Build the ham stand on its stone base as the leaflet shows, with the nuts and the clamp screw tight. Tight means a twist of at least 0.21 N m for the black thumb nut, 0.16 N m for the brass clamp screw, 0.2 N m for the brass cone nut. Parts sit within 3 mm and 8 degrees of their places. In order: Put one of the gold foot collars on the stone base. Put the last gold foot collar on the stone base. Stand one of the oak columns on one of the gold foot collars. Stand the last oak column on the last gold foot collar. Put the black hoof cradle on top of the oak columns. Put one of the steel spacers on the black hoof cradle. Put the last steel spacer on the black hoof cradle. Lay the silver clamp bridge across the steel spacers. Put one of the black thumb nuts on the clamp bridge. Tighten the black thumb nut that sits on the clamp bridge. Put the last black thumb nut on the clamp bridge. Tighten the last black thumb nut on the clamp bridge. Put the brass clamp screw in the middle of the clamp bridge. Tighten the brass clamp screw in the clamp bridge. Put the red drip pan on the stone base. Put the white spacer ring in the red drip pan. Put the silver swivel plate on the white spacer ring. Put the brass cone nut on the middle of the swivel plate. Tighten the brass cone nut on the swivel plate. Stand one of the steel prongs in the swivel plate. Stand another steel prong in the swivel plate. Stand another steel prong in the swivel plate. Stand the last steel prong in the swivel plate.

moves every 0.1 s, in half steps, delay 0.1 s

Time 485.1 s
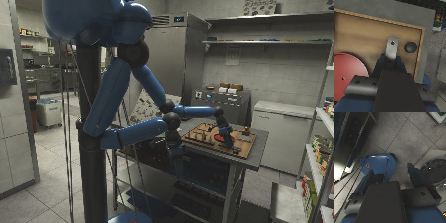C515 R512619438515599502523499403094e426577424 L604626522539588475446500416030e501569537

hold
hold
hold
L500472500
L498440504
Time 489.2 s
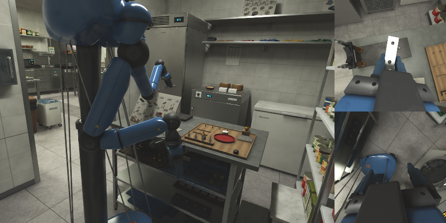C515 R512619438515599502523499403094e426577424 L508557678542583537560505420029e466561597

L427510577492480504500
L429510579492480504500
L428508581494480504500
L429506579494478502500
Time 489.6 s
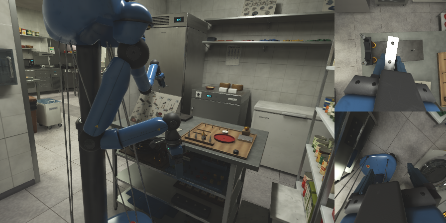C515 R512619438515599502523499403094e426577424 L492561696534586537571501430029e461553606

L433504579496478502500
L441504577498480502500
L451506567498484500500
L461508551500488500500
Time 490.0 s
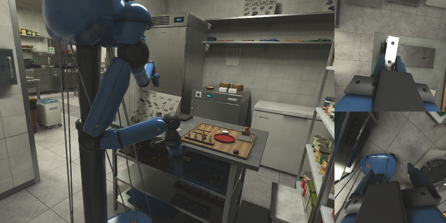C515 R512619438515599502523499403094e426577424 L478563714527588538581500442029e455541616

L477510532502492500500
L490512514
L498508502
L502500498500498500500
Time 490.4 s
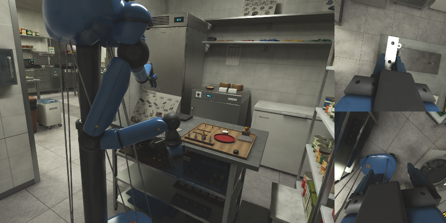C515 R512619438515599502523499403094e426577424 L473566720526588540584500446029e453534619

hold
hold
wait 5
L500494498
hold
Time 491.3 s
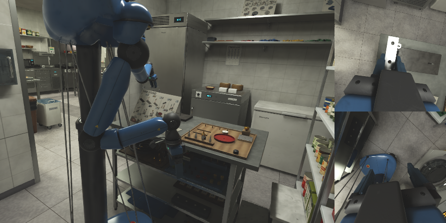C515 R512619438515599502523499403094e426577424 L473566720525588540584500446029e453534619

hold
hold
L518498488502502496500
L536500481504502490500
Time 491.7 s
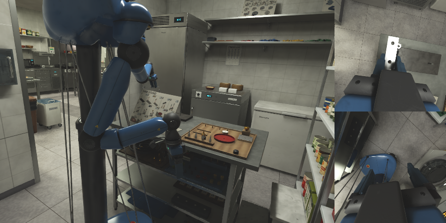C515 R512619438515599502523499403094e426577424 L474566720526588540584500446029e453534619

L530504483
L516506490500500496500
L506508494
L502508498
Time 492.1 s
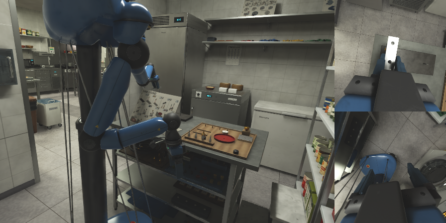C515 R512619438515599502523499403094e426577424 L479568717530586540584496446029e455539617

L500508500
L498506498
L498502496
L500498498
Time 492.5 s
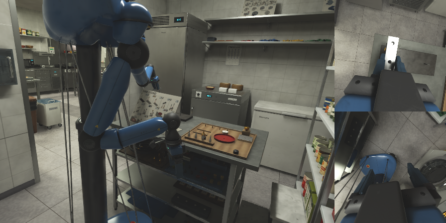C515 R512619438515599502523499403094e426577424 L479570717530586540584496446029e455540616

hold
hold
L496502498
L494508498
L496512498
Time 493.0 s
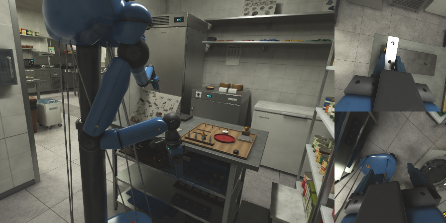C515 R512619438515599502523499403094e426577424 L479571717530586540584496446029e455540616

L496512498
L498506498
hold
hold
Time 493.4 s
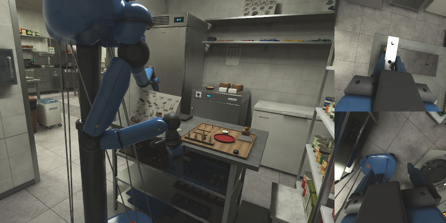C515 R512619438515599502523499403094e426577424 L479574717530586541584496446029e455541615

L498498498
L498498498500500502500
L498498498500500504500
L500498498500500504500
L500498498500500504500
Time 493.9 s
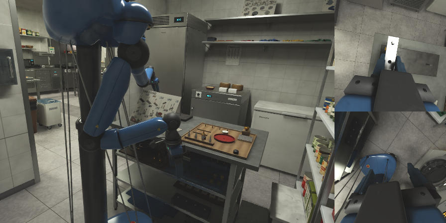C515 R512619438515599502523499403094e426577424 L479574717529587541584497446029e455541615

L500498498
L500498498500500502500
L500498498500500504500
L502500498
